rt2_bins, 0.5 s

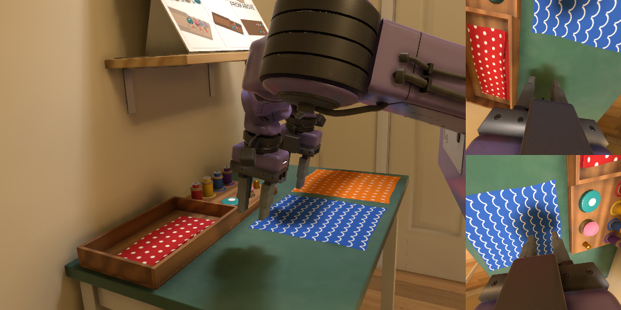R 437 -98 89, 17 -2 -98, 97 -16 17, 34. L 470 89 88, 17 -3 -99, -97 16 -17, 34. Base. Camera 252 758 373, 34 -91 -24, -94 -34 -5

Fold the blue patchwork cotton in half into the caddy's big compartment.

0 85 81 117 132 149 129 154 85 81 117 133 149 128 154 128 128 128
